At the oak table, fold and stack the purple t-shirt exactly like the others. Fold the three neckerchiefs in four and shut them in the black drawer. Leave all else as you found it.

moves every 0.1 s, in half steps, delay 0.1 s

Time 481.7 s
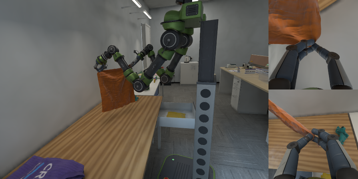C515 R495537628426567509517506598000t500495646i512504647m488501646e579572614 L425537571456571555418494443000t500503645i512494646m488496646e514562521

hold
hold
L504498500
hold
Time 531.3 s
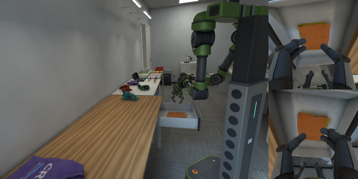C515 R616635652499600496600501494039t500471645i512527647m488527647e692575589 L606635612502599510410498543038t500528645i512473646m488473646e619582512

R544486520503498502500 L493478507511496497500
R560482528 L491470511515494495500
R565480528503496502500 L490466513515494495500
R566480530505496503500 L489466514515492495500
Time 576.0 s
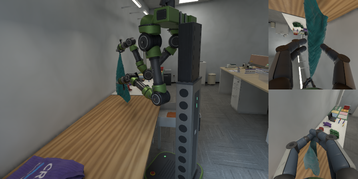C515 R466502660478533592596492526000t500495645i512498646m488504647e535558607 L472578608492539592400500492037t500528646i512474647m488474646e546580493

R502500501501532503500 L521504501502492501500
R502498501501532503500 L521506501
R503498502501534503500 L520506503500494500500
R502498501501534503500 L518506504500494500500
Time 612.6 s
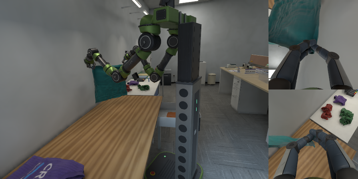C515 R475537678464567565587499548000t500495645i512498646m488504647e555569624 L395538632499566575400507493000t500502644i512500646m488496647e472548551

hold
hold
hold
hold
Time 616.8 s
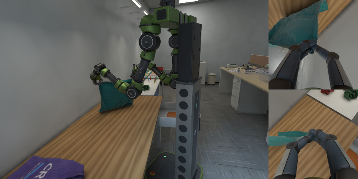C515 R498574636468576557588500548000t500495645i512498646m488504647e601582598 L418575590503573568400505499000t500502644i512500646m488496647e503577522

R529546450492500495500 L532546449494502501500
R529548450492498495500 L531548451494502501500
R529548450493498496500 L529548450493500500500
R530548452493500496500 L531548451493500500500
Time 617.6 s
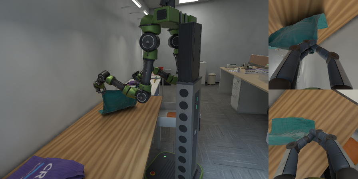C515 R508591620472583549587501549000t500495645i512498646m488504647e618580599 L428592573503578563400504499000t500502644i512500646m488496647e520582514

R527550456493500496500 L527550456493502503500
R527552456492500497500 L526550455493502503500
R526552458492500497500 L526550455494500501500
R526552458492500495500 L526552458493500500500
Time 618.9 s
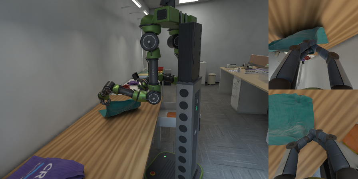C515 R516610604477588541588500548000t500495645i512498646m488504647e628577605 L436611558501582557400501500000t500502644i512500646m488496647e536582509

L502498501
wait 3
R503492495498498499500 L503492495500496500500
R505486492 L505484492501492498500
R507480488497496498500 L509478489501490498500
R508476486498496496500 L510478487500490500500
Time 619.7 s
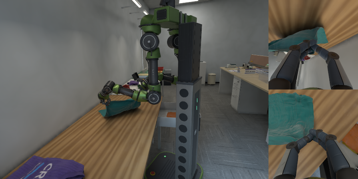C515 R517609603477589540587500549000t500495645i512498646m488504647e628577605 L436610557500582557400502497000t500502644i512500646m488496647e537582509

R508476486498496496500 L510478487500490500500
R508476486498496496500 L508478486500490500500
R508478486496496495500 L508476486500490500500
R507478488 L507476488500490500500
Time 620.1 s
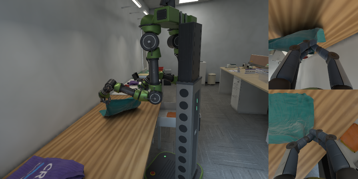C515 R518605601478590538586499551000t500495645i512498646m488504647e627577605 L438606555497582557400502491000t500502644i512500646m488496647e539582508

R507478488496498495500 L510478487500490500500
R510476487496498495500 L509478489500488500500
R508476486496496495500 L510478487500488500500
R508478486 L509476489500490500500
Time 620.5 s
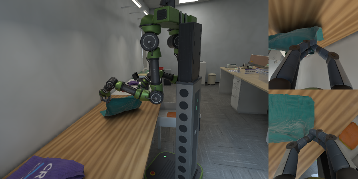C515 R519601599480591535585498552000t500495645i512498646m488504647e625578605 L439602553493582557401502485000t500502644i512500646m488496647e541582508

R507478488497496498500 L508476486500490500500
R509480489497496498500 L507478488500490500500
R507484493 L505484492
hold
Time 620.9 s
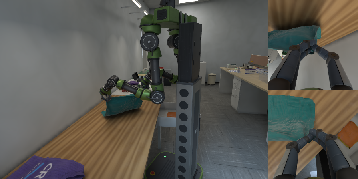C515 R520598597481592533584498554000t500495645i512498646m488504647e624578605 L440599551490582556402502479000t500502644i512500646m488496647e543582508

hold
L503500499
hold
hold
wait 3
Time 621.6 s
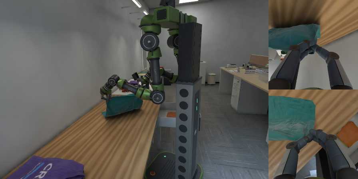C515 R520597597481593533584498555000t500495645i512498646m488504647e624578605 L440598551489582556402502478000t500502644i512500646m488496647e543582508

hold
B499500501
B493497511
B482493526
R507498497500500500500 B474490538
B475491536
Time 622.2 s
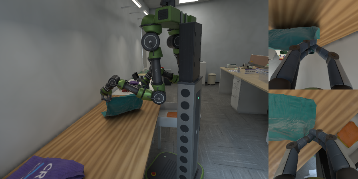C515 R522597593480593532581498559000t500495645i512498646m488504647e626578607 L444599543487582555404503473000t500502644i512500646m488496647e552582504

B484494522
hold
hold
hold
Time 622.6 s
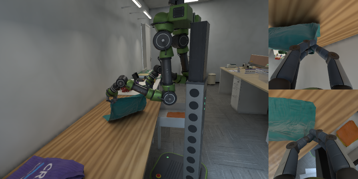C515 R528596587477592531577498563000t500495645i512498646m488504647e628578607 L453597533483582555405502468000t500502644i512500646m488496647e558582501

hold
hold
hold
hold
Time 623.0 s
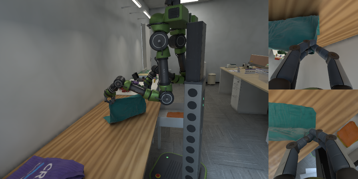C515 R525597588478593531578498563000t500495645i512498646m488504647e627578607 L450598534484582555405502468000t500502644i512500646m488496647e557582501

hold
hold
hold
hold
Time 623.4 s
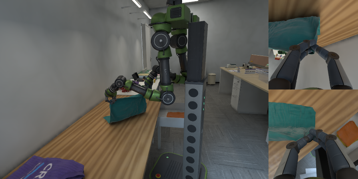C515 R526597587478593531578498563000t500495645i512498646m488504647e627578607 L451598533483582555405502468000t500502644i512500646m488496647e557582501

hold
hold
hold
hold
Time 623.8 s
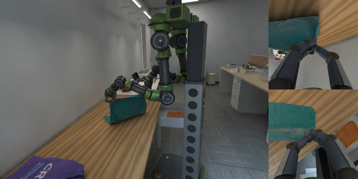C515 R526597587478593531578498563000t500495645i512498646m488504647e627578607 L451598533483582555405502468000t500502644i512500646m488496647e557582501

hold
hold
hold
R501514498498504499500 L500514500500504500500
R500530500497508498500 L497528501497510501500
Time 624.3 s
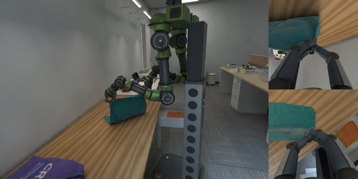C515 R526597587478593530578498563000t500495645i512498646m488504647e627578607 L451598534483582555405502468000t500502644i512500646m488496647e557582501

R498542499495512497500 L493538503496514500500
R497544501495512497500 L491538506496516500500
R497546501495512497500 L491536511497516501500
R497546501495512497500 L490536513497514501500
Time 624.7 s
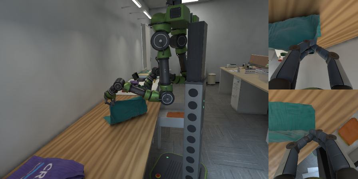C515 R525604587482594529581498558000t500495645i512498646m488504647e628578607 L450605534488583554403502476000t500502644i512500646m488496647e556582502

R494548506493508496500 L486532519496514500500i500517491
R493548512492506497500 L480530528493512500500
R488546519490504496500 L477528537492512502500
R485546524490504496500 L473526544490512501500
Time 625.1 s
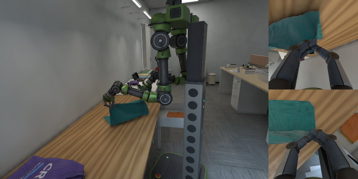C515 R524612589485595526584498554000t500495645i512498646m488504647e629578605 L447610538493585552401501484000t500502644i512500646m488496647e551582502

R484544525490502496500 L474528545491510499500
R486542527492500497500 L474528545493508500500
R487538525492500497500 L476532542493508500500
R487536525495500497500 L479532541492508502500
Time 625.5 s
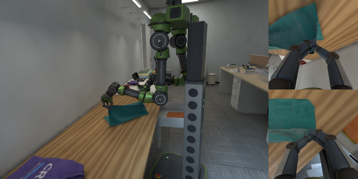C515 R521620593488597521585499553000t500495645i512498645m488504647e628579601 L442615546496587548401501490000t500502644i512500646m488496647e544582503

R487536525495502497500 L477532540492508502500
R487538525495500497500 L479532541492508502500
R486536527495500497500 L477532540493506500500
R486536527495500497500 L477534540493506500500
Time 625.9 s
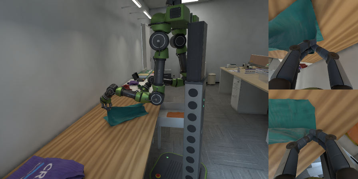C515 R519627597490598518585499553000t500495645i512498645m488503647e625579599 L438621553497590544400500495000t500502644i512500646m488496647e539582505

R486534527494502499500 L477534540493508500500
R486534527494502499500 L480536539493508500500
R486532527494500499500 L480536539492508502500
R486530527495500497500 L480538539492508502500
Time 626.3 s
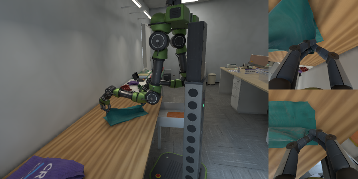C515 R516633602491599515585500552000t500495645i512498645m488503647e622580596 L434628559500592540400500499000t500502644i512500646m488496647e532581508

R485530528495500497500 L479538541493508500500
R485528528495500497500 L478538538493508500500
R484526530495500497500 L478540538493508500500
R487526529495502497500 L478540538492506502500
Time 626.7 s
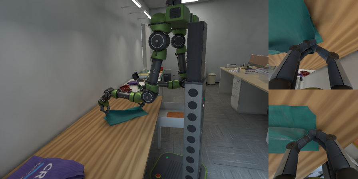C515 R513638606493599511585500552000t500495645i512498645m488503647e617581596 L430635566501593536400500504000t500502644i512500646m488496647e526580512

R484524530495502497500 L481542538492506502500
R487522529 L482540536493506500500
R490512520497500498500 L490528524
L494512513497504501500
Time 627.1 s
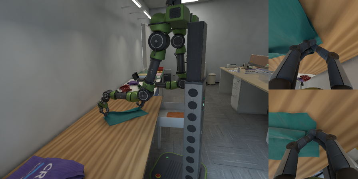C515 R510642612495600509586500552000t500495645i512498645m488503647e612582596 L427642573503595531400500508000t500502644i512500646m488496647e519577516

L501502503
hold
hold
hold
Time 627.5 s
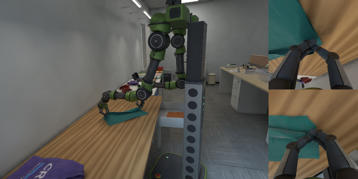C515 R510643612496600508586500552000t500495645i512498645m488503647e611582596 L426643573503595530400500509000t500502644i512500646m488496647e519577516

R500500500
hold
hold
hold
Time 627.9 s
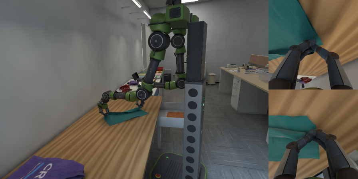C515 R510643612496600508586499552000t500495645i512498645m488503647e611582596 L426643574503595531400500509000t500502644i512500646m488496647e519577516

R497502508 L498502503
R494506517 L496506507
R491510525 L491510511
R490510527 L491512511
R490510527 L491512511
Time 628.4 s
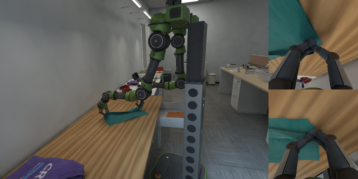C515 R509644615496600508586500552000t500495645i512498645m488503647e609582596 L425645575503595531400500509000t500502644i512500646m488496647e517576518

R489510526 L494510510
R490510524 L493508512502498501500
R490510524 L494508510
R494506517 L496506507
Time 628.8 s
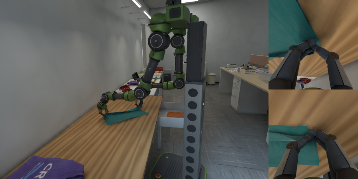C515 R507646620496600508586500552000t500495645i512498645m488503647e605582597 L424647577502595531400500508000t500502644i512500646m488496647e515575519

hold
hold
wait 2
R503500502499500502500t500521488i500485492 L497498501t500480488i500516491m500519490
R503500507t500512493i500495496m500490494 L493498500t500490494i500506495m500509494
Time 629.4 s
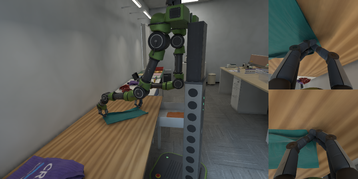C515 R506646621496600508586500552000t500495645i512498645m488503647e605582597 L423647577502595531400500508000t500502644i512500646m488496647e514575519

R505500510t500492499i500515501m500510499 L490498501t500511500i500489500m500491499
R505498510t500482501i500527501m500519500 L491498499t500524501i500475501m500483500
R505498510t500481502m500517500 L493498500t500524502i500480501m500484500
R506498509t500482501i500518500m500517500 L493498500t500519501i500482500m500483500
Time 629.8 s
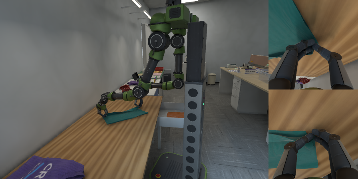C515 R506647623495600507586500552013t500484645i512515646m488515646e605582597 L421647578502595531400500508014t500517645i512485647m488485646e512574520

R505500510t500491500i500508500m500510500 L493498500t500508501i500491500m500490500
R507500511 L491498499t500503500
R506498518 L488496500
R507496523i500501500 L486494500
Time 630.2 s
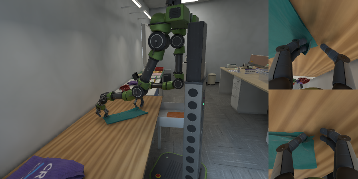C515 R507647625495600507586500552037t500472645i512526646m488527646e605582597 L420647578502595531400500508038t500529645i512473647m488473646e511573521

R506496528 L486494500
R508494529 L486492500
R506480525 L488478500
R504464517 L491464499
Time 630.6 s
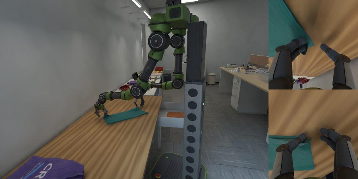C515 R508646630495600507586500552038t500472645i512527647m488527646e604582597 L417646578502595531400500508038t500529645i512473647m488473646e508572522

R500452512 L496454500
R500450507 L497452501
R500464504 L497464501
R501480503
